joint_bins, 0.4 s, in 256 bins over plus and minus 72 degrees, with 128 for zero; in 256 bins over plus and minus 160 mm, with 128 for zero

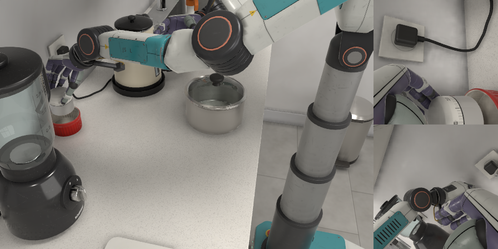R joints 29 39 -65 99 5 13 128, 446 49 1161, -15 99 0, 99 15 0, 85, tips 15 -3 122, 21 97 121, 4 98 123, -12 98 120, -28 96 101. L joints 50 19 -49 48 33 -34 -30, 730 194 1029, 39 38 -84, -71 71 -1, 54, tips 16 -13 123, 21 -83 123, 4 -81 123, -12 -74 120, -27 -76 107. Torso joints 667. Camera 215 903 1564, 18 -76 -62, -97 -23 1

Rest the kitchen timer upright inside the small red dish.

128 128 128 128 128 128 128 233 128 128 128 128 128 128 128 128 128 128 128 128 128 128 128 128 128 128 127 128 129 128 106 128 128 128 128 128 128 128 128 128 128 128 128 128 128 128 128
